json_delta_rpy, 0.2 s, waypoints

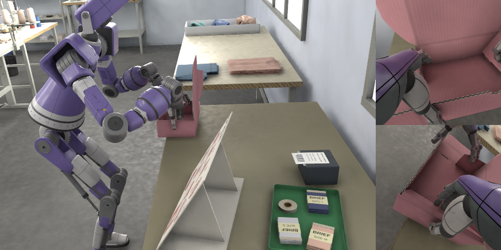R 440 -92 854, 0 -16 -99, 6 98 -16, 35, tips 15 29 124, 24 79 125, 6 80 125, -10 41 66. L 402 115 854, 2 -46 -89, -100 -6 1, 96, tips 1 2 123, 21 -129 107, 7 -136 104, -13 -134 102. Base. Camera 627 -1618 1579, -8 90 -43, 100 6 -5

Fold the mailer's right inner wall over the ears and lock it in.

{"right": {"position": {"x": 0.3, "y": -0.5, "z": -2.5}, "rotation": {"roll": 0.5, "pitch": 0.1, "yaw": 0.5}, "grip": 0.18, "thumb": {"thumb_x": 0.4, "thumb_y": 5.6, "thumb_z": -1.4}, "index": {"index_x": -0.9, "index_y": -4.0, "index_z": 0.0}, "middle": {"middle_x": 0.0, "middle_y": -4.4, "middle_z": -0.8}, "ring": {"ring_x": 0.0, "ring_y": 0.0, "ring_z": -2.1}}, "left": {"position": {"x": -1.1, "y": -0.4, "z": -9.5}, "rotation": {"roll": -0.8, "pitch": 2.8, "yaw": -0.1}, "thumb": {"thumb_x": -0.7, "thumb_y": -3.6, "thumb_z": 0.6}, "index": {"index_x": 0.8, "index_y": 0.2, "index_z": 0.2}, "middle": {"middle_x": -8.8, "middle_y": 6.4, "middle_z": 4.4}, "ring": {"ring_x": 4.5, "ring_y": 6.4, "ring_z": 4.4}}, "base": {"forward": 0.0, "left": -0.1, "turn_left": 0.0}}
